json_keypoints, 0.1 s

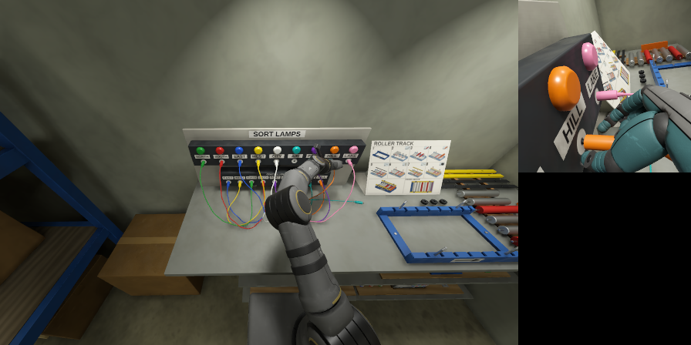R 673 -185 229, 82 -16 -56, -20 -98 0, 15, tips 12 21 105, 12 60 105, 5 37 60. Base. Head 0 42. Camera 24 159 741, 75 0 -66, 0 -100 0
{"arm": {"points": [575.0, -165.7, 295.9, 676.3, -168.3, 229.3, 669.3, -202.6, 229.2], "thumb": [12.2, 20.5, 104.6], "index": [12.5, 59.7, 105.1], "middle": [5.1, 36.6, 60.1]}, "base": [0.0, 0.0, 0.000], "head": [0.001, 0.725]}

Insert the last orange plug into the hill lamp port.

{"arm": {"points": [563.7, -175.5, 295.1, 663.8, -170.1, 227.1, 659.9, -203.8, 227.1], "thumb": [12.5, 20.8, 104.7], "index": [12.4, 58.3, 105.0], "middle": [5.1, 36.7, 61.8]}}
